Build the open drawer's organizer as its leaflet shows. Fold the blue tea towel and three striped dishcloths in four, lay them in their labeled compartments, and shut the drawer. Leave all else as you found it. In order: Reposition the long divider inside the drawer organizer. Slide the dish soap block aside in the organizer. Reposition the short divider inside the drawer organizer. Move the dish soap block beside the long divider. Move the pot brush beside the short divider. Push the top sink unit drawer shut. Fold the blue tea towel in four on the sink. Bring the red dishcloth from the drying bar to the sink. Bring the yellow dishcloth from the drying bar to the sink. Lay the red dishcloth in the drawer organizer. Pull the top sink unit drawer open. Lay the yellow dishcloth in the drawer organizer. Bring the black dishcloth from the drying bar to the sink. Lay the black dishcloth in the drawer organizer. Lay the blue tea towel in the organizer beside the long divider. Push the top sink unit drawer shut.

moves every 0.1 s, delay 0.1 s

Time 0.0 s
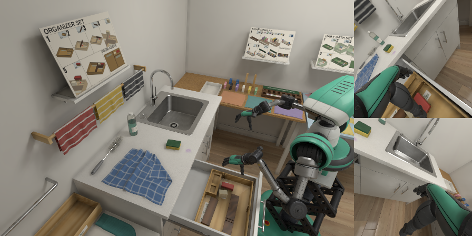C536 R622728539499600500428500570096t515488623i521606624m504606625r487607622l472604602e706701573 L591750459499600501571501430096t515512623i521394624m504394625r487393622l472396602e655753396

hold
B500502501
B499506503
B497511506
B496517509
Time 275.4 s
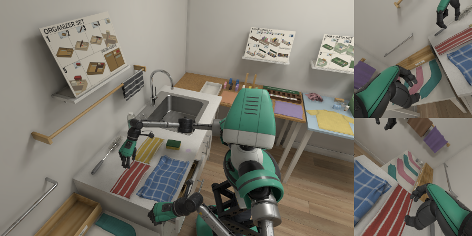C536 R438721443496600501462499408045t515516624i524576625m506577625r490540566l479539560e514701503 L483717363483599502598517486023t515472624i524434626m506434625r490460566l479461560e578698305

hold
hold
hold
hold
R499503500
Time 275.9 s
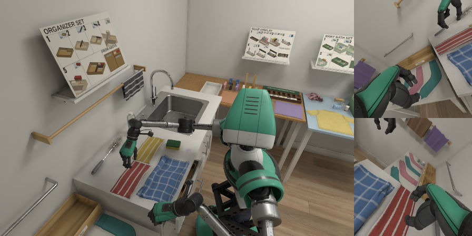C536 R439722444500600500462500408045t515516624i524576625m506577625r490540566l479539560e514701502 L483717363483599502598517486023t515472624i524434626m506434625r490460566l479461560e578698305

R498507499t500501500
R496514499
R495519498499500500500
R494524498
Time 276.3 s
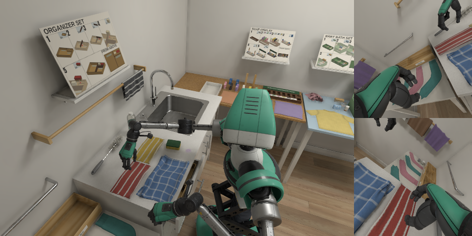C536 R437726443500600500462500408045t515517624i524576625m506577625r490540566l479539560e514702502 L483717363483599502598517486023t515472624i524434626m506434625r490460566l479461560e578698305

R493527498
R493527498
R494525499
R496522499
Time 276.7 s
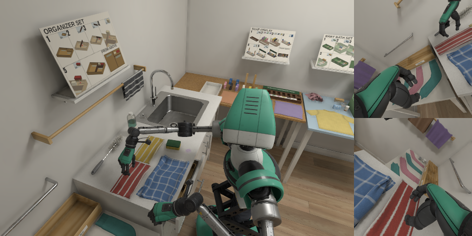C536 R435737442500600500462500408044t515517624i524576625m506577625r490540566l479539560e514706500 L483717363483599502598517486023t515472624i524434626m506434625r490460566l479461560e578698305

R498519499
R500517500e502506503
R500516500
R500514501
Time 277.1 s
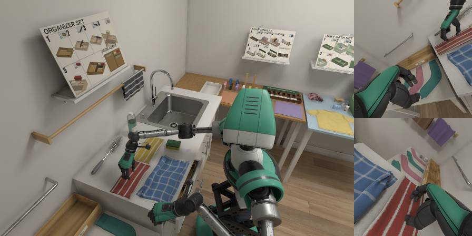C536 R434745442500600500462500408044t515517624i524576625m506577625r490540566l479539560e515710499 L483717363483599502598517486023t515472624i524434626m506434625r490460566l479461560e578698305

R500512500
R500509500500501500500
R500505499
R500502500
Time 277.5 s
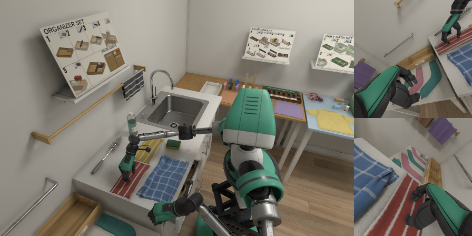C536 R434750442500600500461500408044t515517624i524576625m506577625r490540566l479539560e515712499 L483717363483599502598517486023t515472624i524434626m506434625r490460566l479461560e578698305

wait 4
R501499500
hold
hold
hold
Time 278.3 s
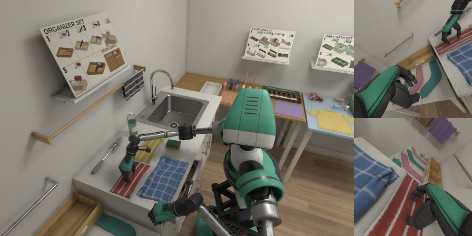C536 R434750442500600500461500408044t515517624i524576625m506577625r490540566l479539560e515712499 L483717363483599502598517486023t515472624i524434626m506434625r490460566l479461560e578698305

R500501500
R500502500
R501503500
R501503500
R500504500
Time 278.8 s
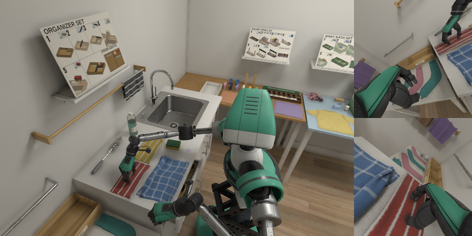C536 R434751442500600500461500408044t515517624i524576625m506577625r490540566l479539560e516712499 L483717363483599502598517486023t515472624i524434626m506434625r490460566l479461560e578698305

R500504500
R500504500
R500505500
hold
hold
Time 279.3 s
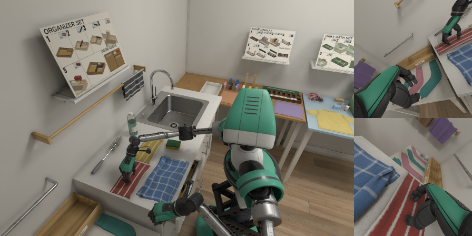C536 R434752442500600499461499408044t515517624i523576625m506576625r490540566l479539560e516713499 L484716363483598502598517486023t515472624i524434626m506434625r490460566l479461560e578698305

Rt501503500i500499500m500499500
Rt501510499i500496500m500496499r500500498l500500498
R500504500t501516497i500493499m500493498r500500497l501500497
Rt501517497i500492499m500492499r500500497
Rt501513497i499492499m500493499r500500497l501501497
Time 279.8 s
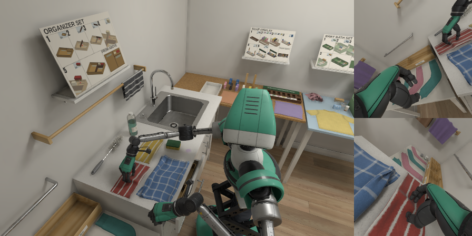C536 R434752442500600499461499408028t515528622i523572625m506571623r490540564l479539557e516713499 L483717363483599502598517486023t515472624i524434626m506434625r490460566l479461560e578698305

Rt501505500r500500497
Ri500496500m500497500r500500497l500500498
R500504502t500498502m500499501r500500497l500500498
Rt499497501l500500498
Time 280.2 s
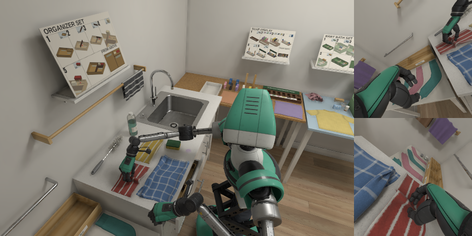C536 R434752442500600499461499408014t516536622i523565624m506564623r490540560l479539554e516713499 L483717363483598502598517486023t515472624i524434626m506434625r490460566l479461560e578698305

Rt499496501i500500501m500500501r500501498l500501498
Rt499496501r500501500l500501500
Rt499494501i500501501m500502501r500500503l500500502
Rt499495502i501501501l500499505
Rt500495502m500502501r500500507
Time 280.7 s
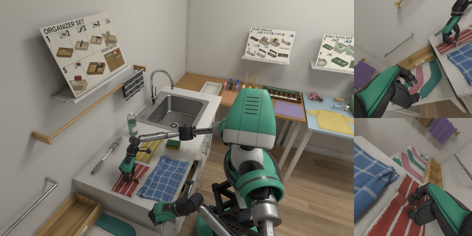C536 R434752442500600499461499408019t515531623i523565625m506565624r491540560l479540554e516713499 L484717363483598502598517486023t515472624i524434626m506434625r490460566l479461560e578698305

Rt500498501i501502501l500499504
Rt500505499i500498500m500497500r499500502
Rt501511497i499495499m500494498r499500497l501501498
Rt501512496i499494498m500494498l501501497
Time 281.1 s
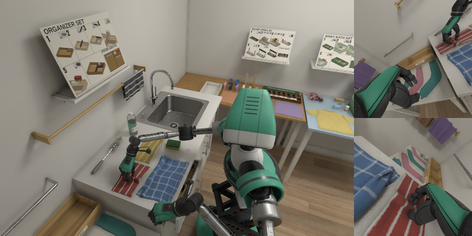C536 R434752442500600499461499408019t515531624i524565625m506565625r490540566l478539559e516713499 L484717363483598502598517486023t515472624i524434626m506434625r490460566l479461560e578698305

R500504501t501511496i499494498m500494498r500500497
Ri500495499r500500497l500500498
Rt500507498i500495499l500500498
R500504501m500498500r500501497l500501498
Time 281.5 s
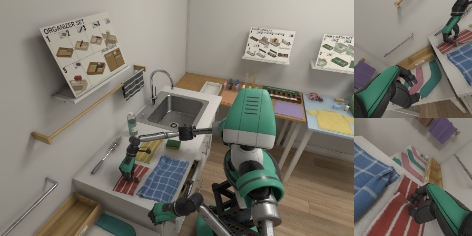C536 R434752442500600499461499408003t516542621i523560624m506558623r490540561l479540555e516713499 L483717363483598502598517486023t515472624i524434626m506434625r490460566l479461560e578698305

Rt500506498i499495499m499497499r500501497l501501498
Rl500501498
Rt501507498m500496499r500501498l500501498
Ri500495499r500501498
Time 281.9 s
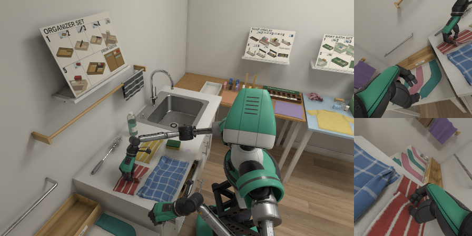C536 R434752442500600499461499408002t516542621i523560624m506558623r490541558l478541552e516713499 L484716363483598502598517486023t515472624i524434626m506434625r490460566l479461560e578698305

hold
Rt501508498i500494499m500496499r500501499l500500499
Ri499494498
Rm499495498
Rt500509497i499493498m499494498
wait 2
R500504502t501510496
R500502502i499493498
R500498501
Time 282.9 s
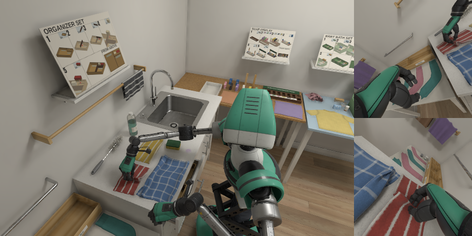C536 R434752442500600499461499408001t516542622i523558625m506557624r490543556l478542551e516713499 L484717363483598502598517486023t515472624i524434626m506434625r490460566l479461560e578698305

R500494501
R500490500m500494498
R501487500501499500500t500511496
R501485500
